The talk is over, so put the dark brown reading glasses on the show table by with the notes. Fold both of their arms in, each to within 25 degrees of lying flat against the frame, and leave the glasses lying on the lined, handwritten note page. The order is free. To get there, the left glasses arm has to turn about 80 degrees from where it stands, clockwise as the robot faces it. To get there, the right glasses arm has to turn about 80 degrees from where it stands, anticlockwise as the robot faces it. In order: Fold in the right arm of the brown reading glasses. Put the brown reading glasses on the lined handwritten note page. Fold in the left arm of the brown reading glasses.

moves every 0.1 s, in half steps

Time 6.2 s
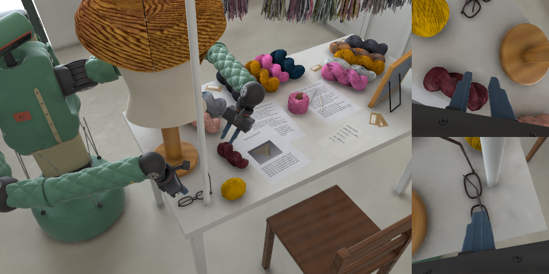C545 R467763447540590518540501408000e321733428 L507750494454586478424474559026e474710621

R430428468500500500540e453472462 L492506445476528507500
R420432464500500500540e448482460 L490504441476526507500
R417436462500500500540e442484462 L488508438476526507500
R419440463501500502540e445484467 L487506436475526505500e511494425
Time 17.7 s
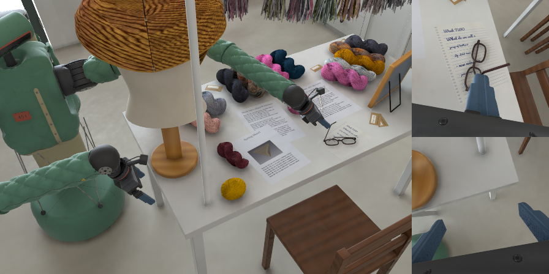C545 R439742434539590518540501408110e295723411 L615762523572569492507482402000e476703606

L551526506
L544538505e511524405
L532544505e509526410
L518542504e506528425
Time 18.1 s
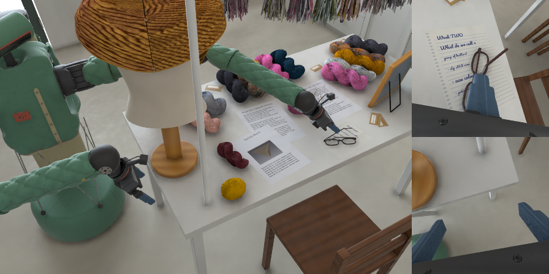C545 R439742434539590518540501408110e295723411 L625771524572569492507482402000e478706592

L505536504e506532446
L498520505e505528460
L495498503
L483476503
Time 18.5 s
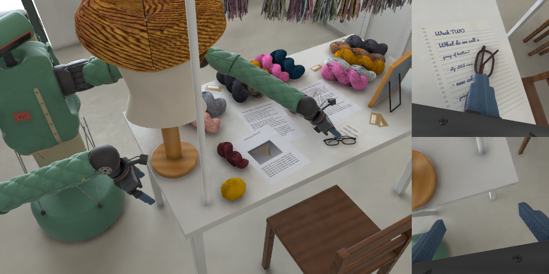C545 R439742434539590518540501408110e295723411 L627776524572569492507482402000e478707588

L470458503
L457438506
L449428508500500500540
L438422505500500500540e491484553
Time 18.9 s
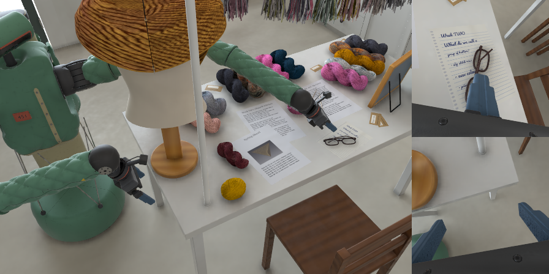C545 R439742434539590518540501408110e295723411 L620766524572569492507482402004e476700599

L429422501500500500540e493508566
L422420500500500500540
L420418501500500500540
L431430500501500502540
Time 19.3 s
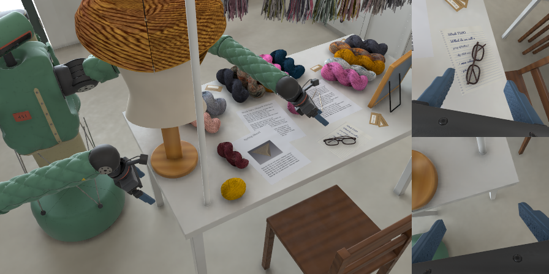C545 R439742434539590518540501408110e295723411 L604750524573568492507481402084e473700618

L447448500501500502526
L469470502
L485486502
hold
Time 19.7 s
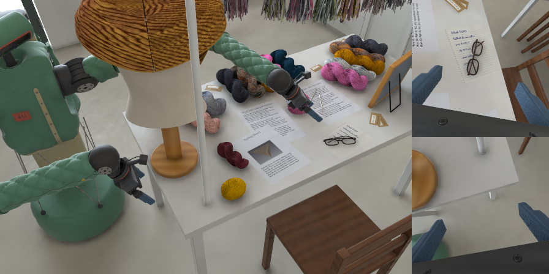C545 R439742434539590518540501408110e295723411 L597743524572569492507482402110e472701623

L497496502
hold
hold
hold
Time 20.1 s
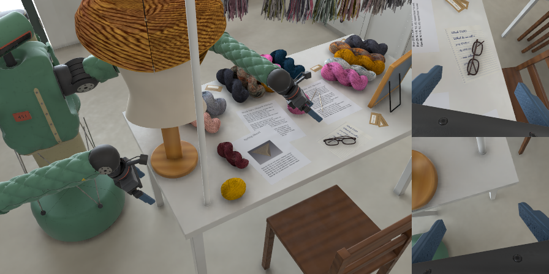C545 R439742434539590518540501408110e295723411 L597743524572569492507482402110e472701623

hold
L497496502
hold
hold
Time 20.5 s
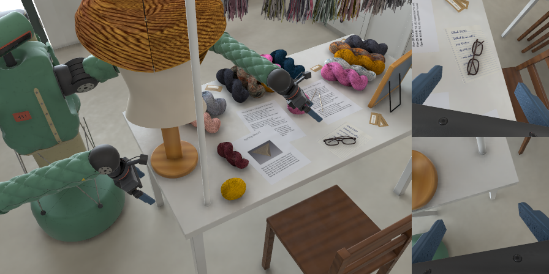C545 R439742434539590518540501408110e295723411 L597743524572569492507482402110e472701623

done
